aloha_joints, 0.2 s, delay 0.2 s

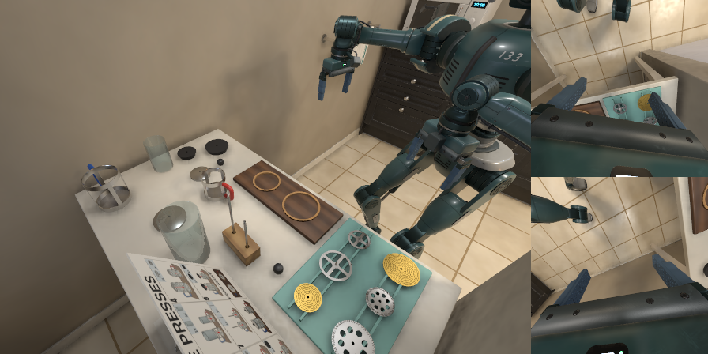R joints 87 52 -73 108 -87 105 -48, 432 -233 1042, 0 0 -100, 97 25 0, 110. L joints 80 50 -72 122 -89 102 -109, 373 184 1002, 0 0 -100, 0 100 0, 110. Torso joints 400. Base. Camera 921 515 1424, -21 -70 -68, -96 29 0
[1.404, 0.878, -1.256, 2.138, -1.561, 1.784, -1.897, 1.00, 1.523, 0.914, -1.269, 1.891, -1.514, 1.827, -0.845, 1.00, 0.400, 0.000, 0.000, 0.000]

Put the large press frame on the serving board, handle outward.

[1.403, 0.878, -1.256, 2.136, -1.562, 1.784, -1.899, 1.00, 1.523, 0.912, -1.269, 1.888, -1.515, 1.827, -0.846, 1.00, 0.400, 0.014, -0.021, 0.053]
